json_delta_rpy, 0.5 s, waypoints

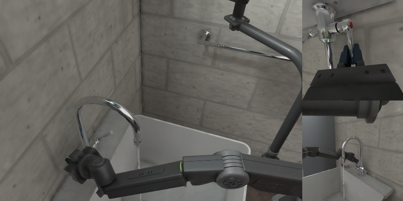R 615 -445 973, 34 -75 -56, 88 47 -10, 13. Camera 601 86 1718, -31 -64 -71, -90 43 1

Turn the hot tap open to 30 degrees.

{"arm": {"position": {"x": -18.5, "y": 16.3, "z": -4.8}, "rotation": {"roll": -12.8, "pitch": -11.9, "yaw": 1.4}, "grip": 0.00}}
